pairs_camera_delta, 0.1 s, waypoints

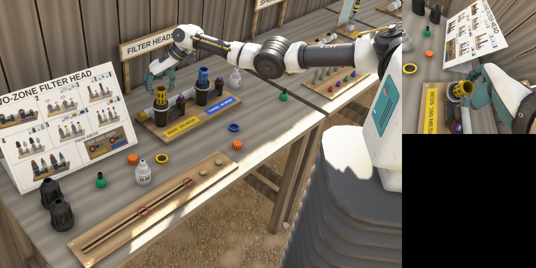R -143 -156 1436, -6 76 65, -98 8 -19, 47, tips 15 16 124, 24 78 125, 7 78 125, -10 40 65, -21 39 58. Base. Camera 987, 6 -76 -65

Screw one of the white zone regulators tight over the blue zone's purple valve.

position x=+1 y=+0 z=-2 thumb thumb_x=+0 thumb_y=+0 thumb_z=+0 index index_x=+0 index_y=+0 index_z=+0 middle middle_x=+0 middle_y=+0 middle_z=+0 ring ring_x=+0 ring_y=+0 ring_z=+0 little little_x=+0 little_y=+0 little_z=+1 | base forward=+0 left=+0 turn_left=+0.0
